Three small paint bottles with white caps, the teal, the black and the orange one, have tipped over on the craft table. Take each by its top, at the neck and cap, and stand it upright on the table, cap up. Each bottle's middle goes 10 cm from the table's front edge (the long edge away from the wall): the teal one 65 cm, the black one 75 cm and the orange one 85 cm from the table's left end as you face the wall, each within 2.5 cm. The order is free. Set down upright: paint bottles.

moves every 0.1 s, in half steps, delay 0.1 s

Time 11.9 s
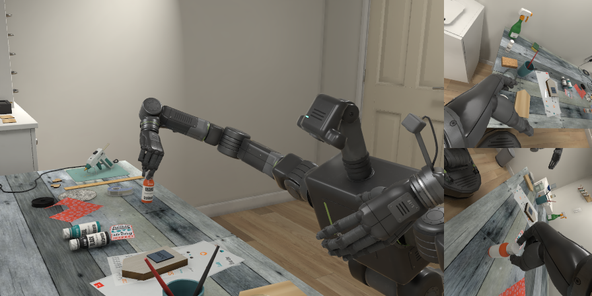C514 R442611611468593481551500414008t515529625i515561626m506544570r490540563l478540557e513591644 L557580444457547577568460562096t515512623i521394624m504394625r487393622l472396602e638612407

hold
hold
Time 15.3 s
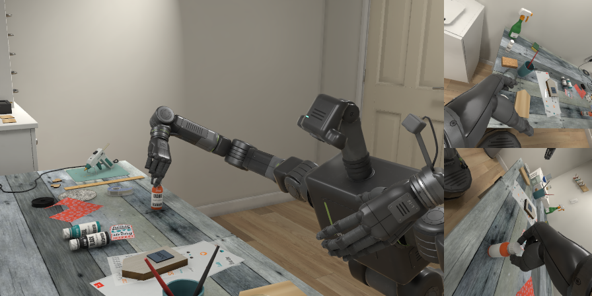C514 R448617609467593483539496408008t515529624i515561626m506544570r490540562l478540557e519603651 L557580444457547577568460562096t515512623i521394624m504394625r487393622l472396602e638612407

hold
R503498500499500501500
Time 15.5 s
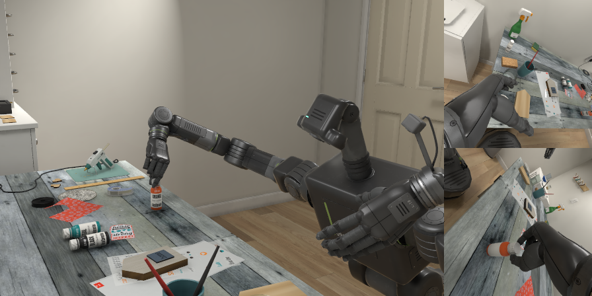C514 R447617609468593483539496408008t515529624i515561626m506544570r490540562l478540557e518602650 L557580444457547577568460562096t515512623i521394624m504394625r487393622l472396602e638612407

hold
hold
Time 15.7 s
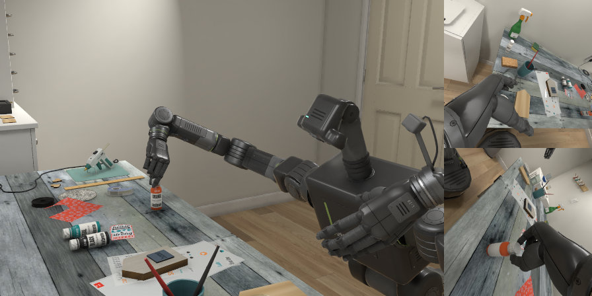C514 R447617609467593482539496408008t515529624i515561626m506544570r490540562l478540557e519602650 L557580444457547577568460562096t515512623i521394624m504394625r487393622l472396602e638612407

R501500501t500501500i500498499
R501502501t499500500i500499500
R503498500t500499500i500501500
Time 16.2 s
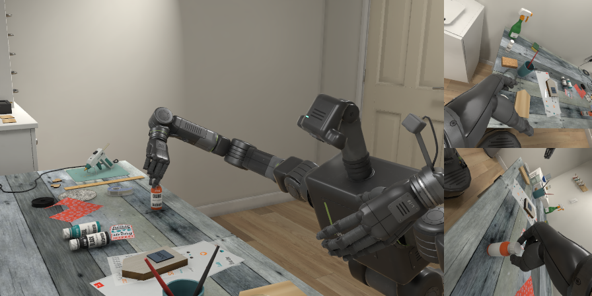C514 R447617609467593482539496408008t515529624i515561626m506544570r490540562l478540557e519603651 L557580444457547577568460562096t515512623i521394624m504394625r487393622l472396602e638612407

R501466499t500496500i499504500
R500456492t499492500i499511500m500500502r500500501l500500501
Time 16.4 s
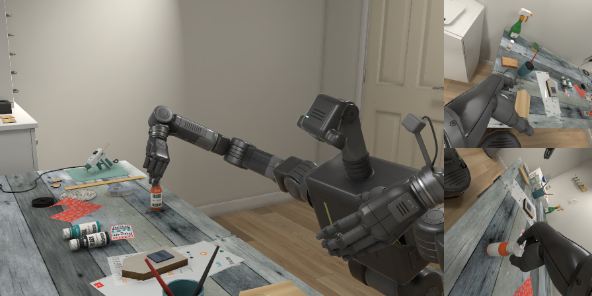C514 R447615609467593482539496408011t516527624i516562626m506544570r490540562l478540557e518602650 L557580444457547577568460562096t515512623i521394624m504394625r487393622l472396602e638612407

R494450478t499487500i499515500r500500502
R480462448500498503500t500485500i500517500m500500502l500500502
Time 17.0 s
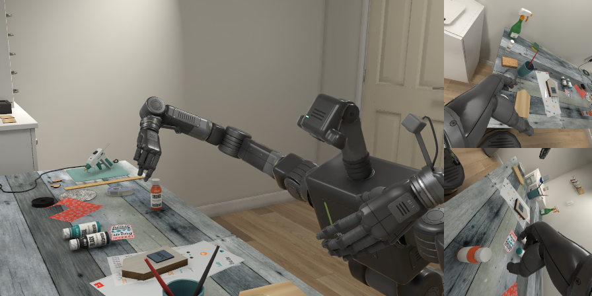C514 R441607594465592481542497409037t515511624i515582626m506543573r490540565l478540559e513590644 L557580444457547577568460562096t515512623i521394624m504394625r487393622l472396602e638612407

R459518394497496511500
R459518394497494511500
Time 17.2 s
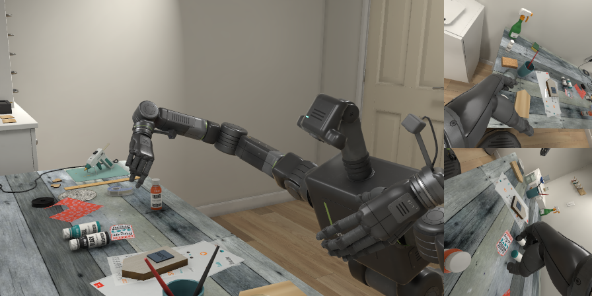C514 R437609584463591480543497410037t515511624i515582626m506543574r490540566l479539559e509586640 L557580444457547577568460562096t515512623i521394624m504394625r487393622l472396602e638612407

R459518397495494510500
R459518397497494508500
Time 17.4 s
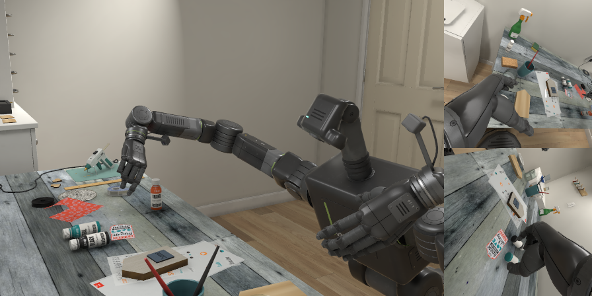C514 R432611573460589478545498411037t515511624i515582626m506543574r490540566l479539559e505583634 L557580444457547577568460562096t515512623i521394624m504394625r487393622l472396602e638612407

R456520397497496508500
R457524399498496510500
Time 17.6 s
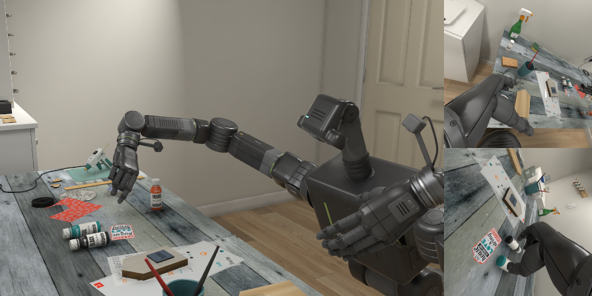C514 R428613562459588476547498412037t515511624i515582626m506543574r490540566l479539559e501581628 L557580444457547577568460562096t515512623i521394624m504394625r487393622l472396602e638612407

R457526401498496510500e456512424
R459530413497496508500e455524425
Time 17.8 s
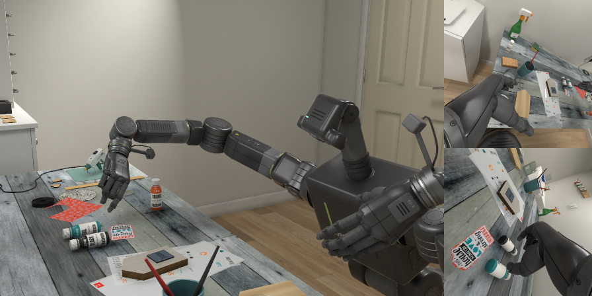C514 R423616552457587475548499412037t515511624i515582626m506543574r490540566l479539559e496580620 L557580443457547577568460562096t515512623i521394624m504394625r487393622l472396602e638612407

R463532431497496505500e463532431
R471528456e473530449 Le497502500
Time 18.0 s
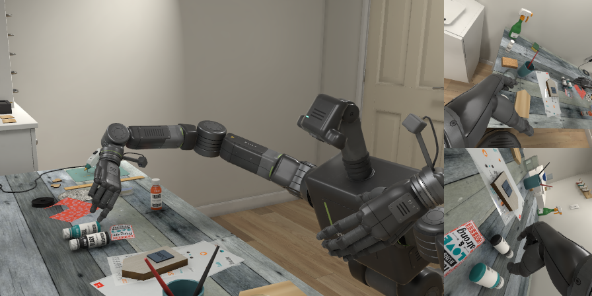C514 R419619542455585474550500413037t515511624i515582626m506543574r490540566l479539559e492582612 L557580443457547577568460562096t515512623i521394624m504394625r487393622l472396602e639612407

R483522475e483528469
R492508491e490516482 L503496503499500501500
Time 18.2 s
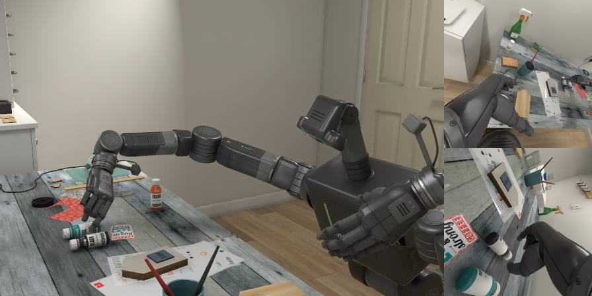C514 R415623537454585473551500414037t515511624i515582626m506543574r490540566l479539559e489585607 L557580443457547577567460562096t515512623i521394624m504394625r487393622l472396602e638613406

R497508497e495510488 L504500502
Re498502491
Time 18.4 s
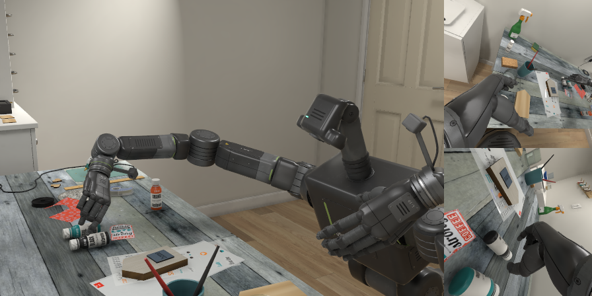C514 R414624535454585473550500414037t515511624i515582626m506543574r490540566l479539559e488587605 L557580444457547577568460562096t515512623i521394624m504394625r487393622l472396602e638612407

R499500499
R500498500
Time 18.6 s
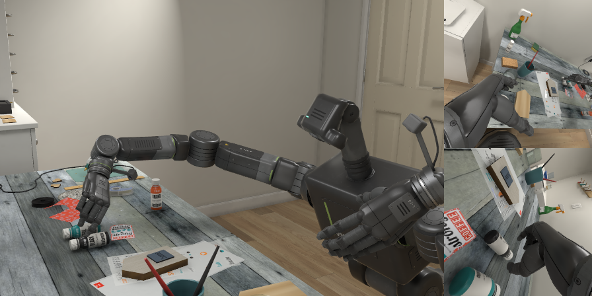C514 R414624535454585473550500414037t515511624i515582626m506543574r490540566l479539559e488587605 L557580443457547577568460562096t515512623i521394624m504394625r487393622l472396602e639612407

hold
hold
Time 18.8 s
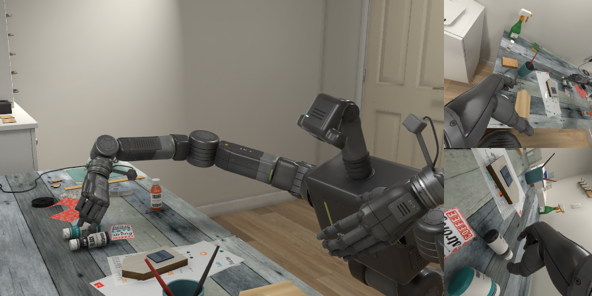C514 R413624535454585473550500414037t515511624i515582626m506543574r490540566l479539559e488587604 L557580443457547577568460562096t515512623i521394624m504394625r487393622l472396602e639612407

hold
R495512497t500505500i500496500
R486526494500498503500
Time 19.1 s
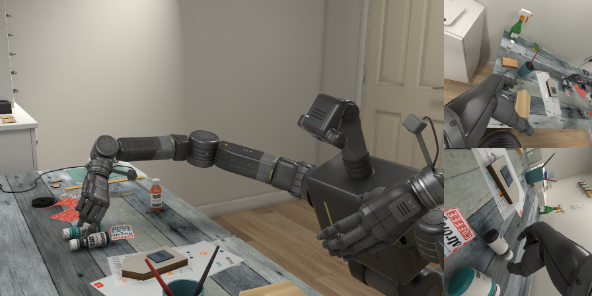C514 R413625535454584473550500414037t515511624i515582626m506543574r490540566l479539559e488587604 L557580443457547577568460562096t515512623i521394624m504394625r487393622l472396602e639612407

R481538490t500505500i500496500
R481534490t500504500i500495500
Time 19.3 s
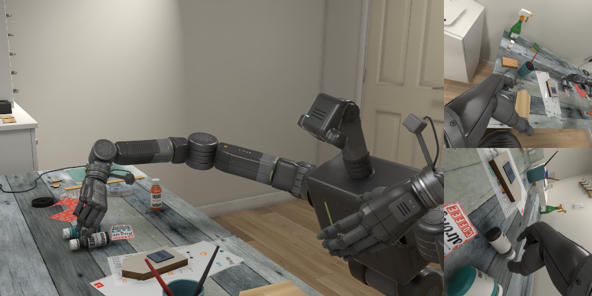C514 R411628534453584473551500414031t515515624i515579626m506543574r490540566l479539559e487588602 L557580443457547577568460562096t515512623i521394624m504394625r487393622l472396602e639612407

R488526492t500504500i500495500
R493516495i500494500
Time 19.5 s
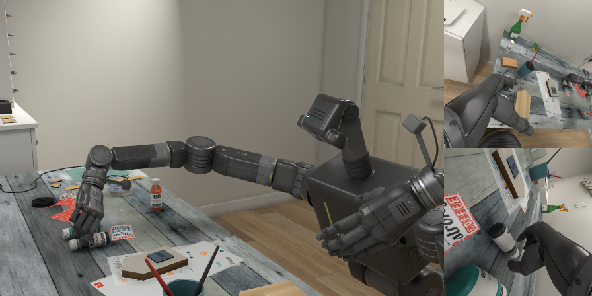C514 R409632533453584472551500414028t515517624i515577626m506543574r490540566l479539559e486591599 L557580443457547577568460562096t515512623i521394624m504394625r487393622l472396602e639612407

R496506498t500504500i500494500
R499502499t500504500i500494500
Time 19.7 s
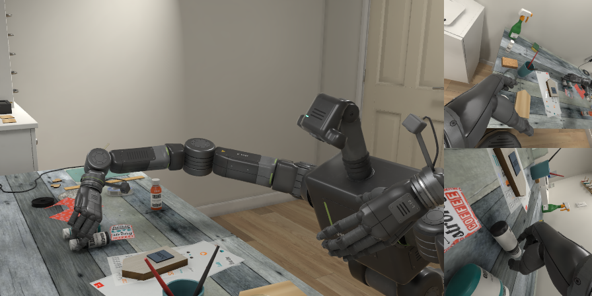C514 R409634532453584472551500414025t515519624i515574626m506543574r490540566l479539559e485592598 L557580443457547577568460562096t515512623i521394624m504394625r487393622l472396602e639612407

R500500500t500504500i500494500 L501498501
Rt500504500i500493500
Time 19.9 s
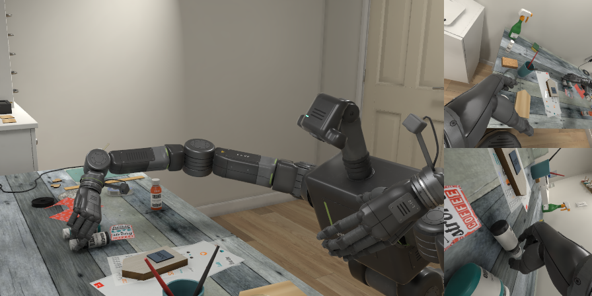C514 R408634532453584472551500414020t515521624i515570626m506543574r490540566l479539559e485592597 L557580443457547577568460562096t515512623i521394624m504394625r487393622l472396602e639612407

Rt500504500i500493500
Rt500504500i500493500
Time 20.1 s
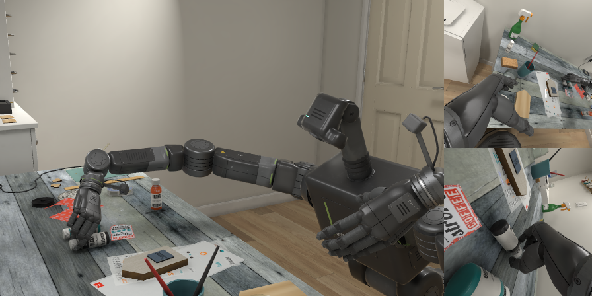C514 R408634532453584472551500414016t515523624i515566626m506543574r490540566l479539559e485592597 L557580443457547577568460562096t515512623i521394624m504394625r487393622l472396602e639612407

Rt500504500i501493500
Rt500502500i500496499
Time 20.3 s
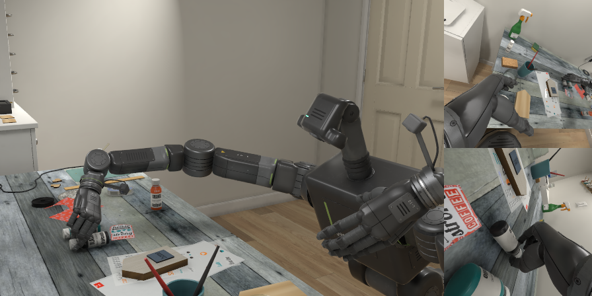C514 R408634532453584472551500414014t515525625i515563626m506543574r490540566l479539559e485592597 L557580443457547577568460562096t515512623i521394624m504394625r487393622l472396602e639612407

Rt500503499i501495498m500500498r500500499l500500499
Ri500496498r500500498l500500498
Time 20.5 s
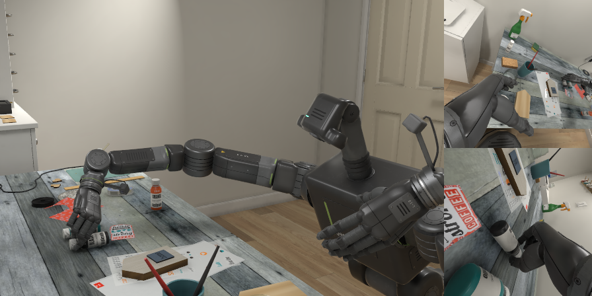C514 R408634532453584472551500414014t515524625i515562626m506544574r490540566l479539559e485592597 L557580443457547577568460562096t515512623i521394624m504394625r487393622l472396602e639612407

Rm500500497r500500497
Ri500497499l500501498
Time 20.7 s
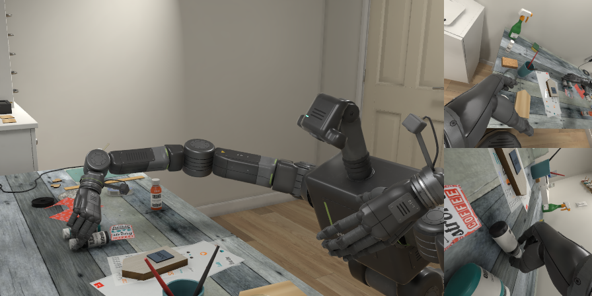C514 R408634532453584473551500414014t515524624i515562626m506544572r490540564l479539558e485592597 L557580443457547577568460562096t515512623i521394624m504394625r487393622l472396602e639612407

hold
R504494502
R504488502500500497500
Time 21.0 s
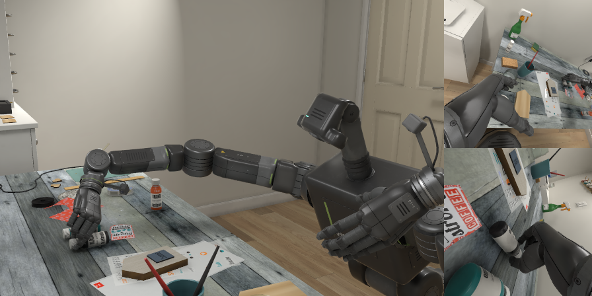C514 R408634532453584473551500414014t515524624i515562626m506544571r490540563l478540557e485592597 L557580443457547577568460562096t515512623i521394624m504394625r487393622l472396602e639612407

R507478505502500496500
R512464505503498495500
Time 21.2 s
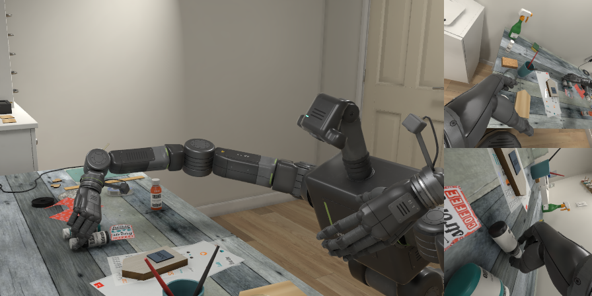C514 R408633532454584473551500414014t515524624i515562625m506544571r490540563l478540557e485592597 L557580443457547577568460562096t515512623i521394624m504394625r487393622l472396602e639612407

R519452510506500492500
R527444516506500489500
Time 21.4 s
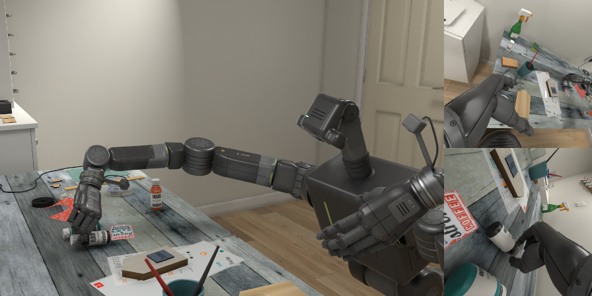C514 R409630533455585473551500414014t515524624i515562626m506544571r490540563l478540557e485591596 L557580443457547577568460562096t515512623i521394624m504394625r487393622l472396602e639612407

R536444522506500489500e505478512
R541450525506500489500
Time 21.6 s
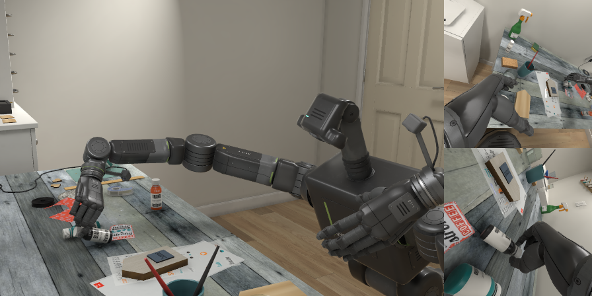C514 R412625534459588475551500414014t515524624i515562626m506544571r490540563l478540557e486587596 L557580443457547577568460562096t515512623i521394624m504394625r487393622l472396602e639612407

R544458525506500489500
R544464525506500489500
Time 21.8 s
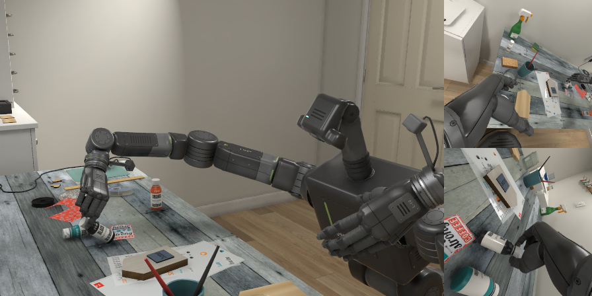C514 R416620537462590477551500414014t515524624i515562625m506544571r490540563l478540557e487585600 L557580443457547577568460562096t515512623i521394624m504394625r487393622l472396602e639612407

R540466523506500492500
R534458520503500495500
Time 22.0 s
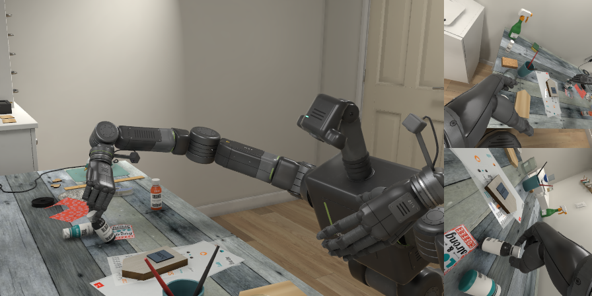C514 R420617539465591479551500414014t515524624i515562625m506544571r490540563l478540557e489583603 L557580443457547577568460562096t515512623i521394624m504394625r487393622l472396602e638612407

R529450517
R522452513
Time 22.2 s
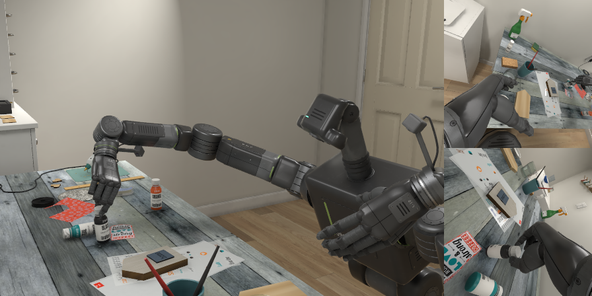C514 R423613541467592481551500414014t515524624i515562625m506544571r490540563l478540557e490581606 L557580443457547577568460562096t515512623i521394624m504394625r487393622l472396602e638612407

R515464508
R508480503
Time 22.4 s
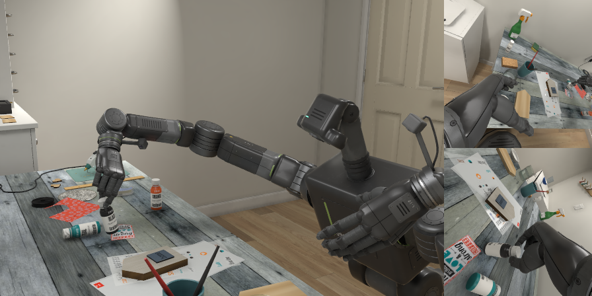C514 R426608543467592481551500414014t515524624i515562625m506544571r490540563l478540557e491579608 L557580444457547577568460562096t515512623i521394624m504394625r487393622l472396602e638612407

hold
hold
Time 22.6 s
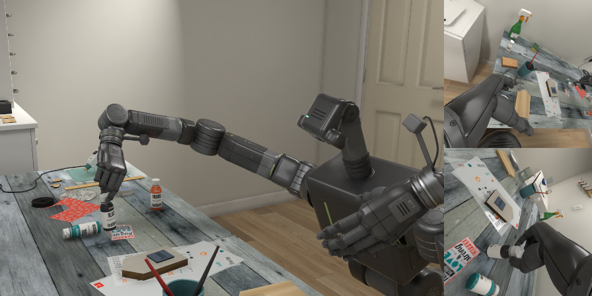C514 R427606543467593481551500414014t515524624i515562625m506544571r490540563l478540557e492578608 L557580443457547577568460562096t515512623i521394624m504394625r487393622l472396602e638612407

hold
R512498513
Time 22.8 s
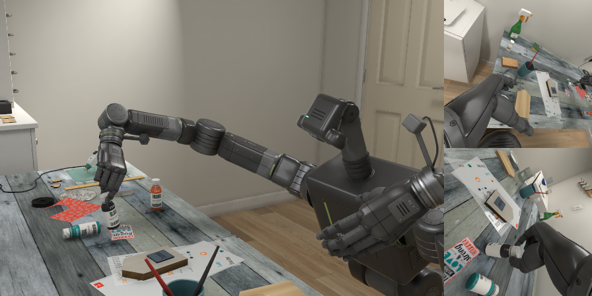C514 R427606543468593481551500414014t515524624i515562625m506544571r490540563l478540557e492578608 L557580443457547577568460562096t515512623i521394624m504394625r487393622l472396602e638612407

R524498527499500501500
R541498549496500504500
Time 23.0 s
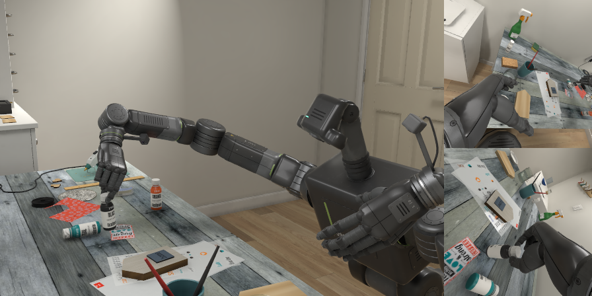C514 R427606544468593481551500414014t515524624i515562625m506544571r490540563l478540557e492578609 L557580443457547577568460562096t515512623i521394624m504394625r487393622l472396602e638612407

R556500565494500505500
R569502580493500507500
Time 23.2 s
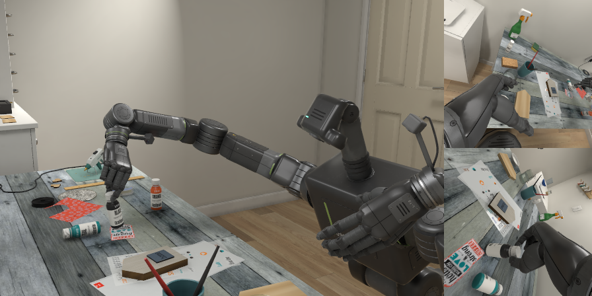C514 R431606548466592480551500414014t515524624i515562625m506544571r490540563l478540557e494579616 L557580443457547577568460562096t515512623i521394624m504394625r487393622l472396602e638612407

R577502586491498508500
R581504591492500509500
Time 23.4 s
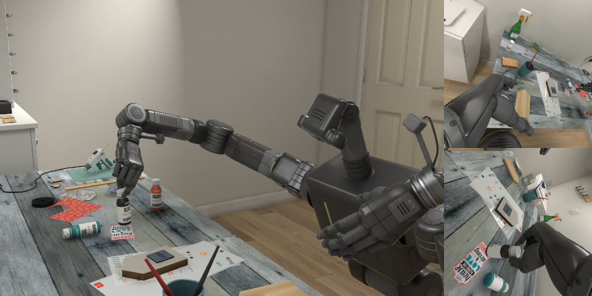C514 R437606556464591477551499414014t515524624i515562625m506544571r490540563l478540557e500583627 L557580444457547577568461562096t515512623i521394624m504394625r487393622l472396602e638612407

R581504594492500509500
R580504592491500508500
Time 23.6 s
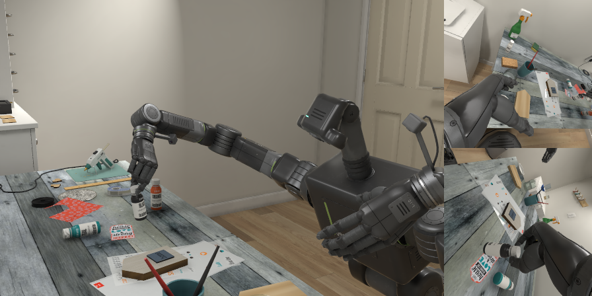C514 R445607565461588474551498414014t515524624i515562625m506544571r490540563l478540557e507589638 L557580444457547577568461562096t515512623i521394624m504394625r487393622l472396602e638612407

R575506586491498508500
R565510573494500505500
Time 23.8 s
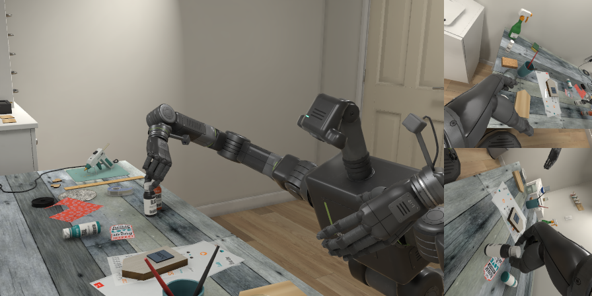C514 R453607574458586472551497414014t515524624i515562625m506544571r490540563l478540557e514597647 L557580444457547577568460562096t515512623i521394624m504394625r487393622l472396602e638612407

R556514563496500504500
R541520546497500503500
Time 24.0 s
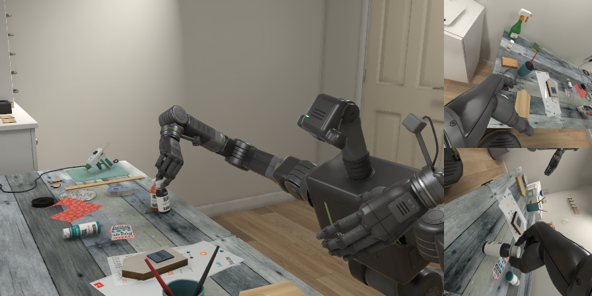C514 R460609582455584469552496414014t515524624i515562625m506544571r490540563l478540557e521605652 L557580444457547577568460562096t515512623i521394624m504394625r487393622l472396602e638612407

R529522533
R517522519
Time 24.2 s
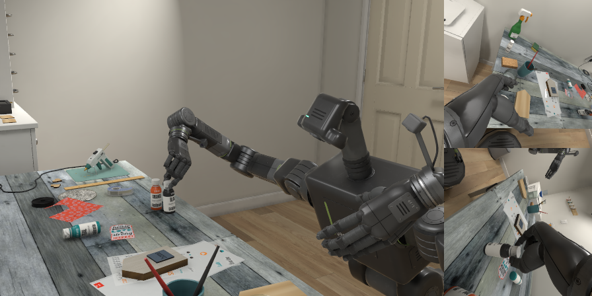C514 R464611587454583468551495414014t515524624i515562625m506544571r490540563l478540557e525612654 L557580444457547577568460562096t515512623i521394624m504394625r487393622l472396602e638612407

R508520509500500500500
R504518502
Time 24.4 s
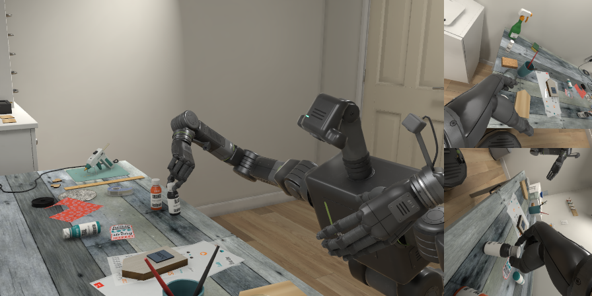C514 R466613589454583468551495414014t515524624i515562625m506544571r490540563l478540557e527615655 L557580444457547577568460562096t515512623i521394624m504394625r487393622l472396602e638612407

R503512500e510500505
R503504500
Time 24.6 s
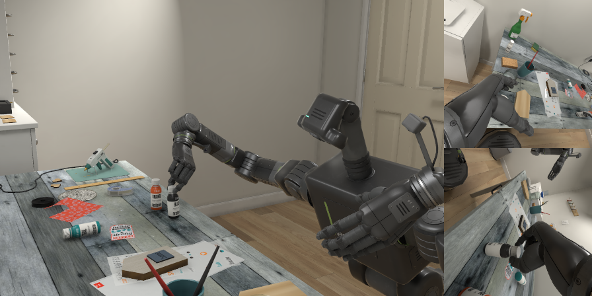C514 R466616589454583468551495414014t515524624i515562625m506544571r490540563l478540557e528616656 L557580444457547577568460562096t515512623i521394624m504394625r487393622l472396602e638612407

hold
hold
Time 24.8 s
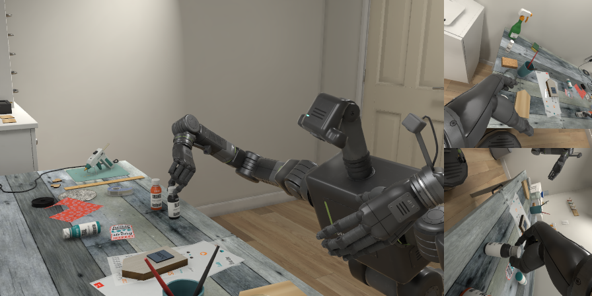C514 R466616589454583468551495414013t515524624i515562625m506544571r490540563l478540557e529616656 L557580444457547577568461562096t515512623i521394624m504394625r487393622l472396602e639612407

R500500500
hold
R501502501t500502500i500499500
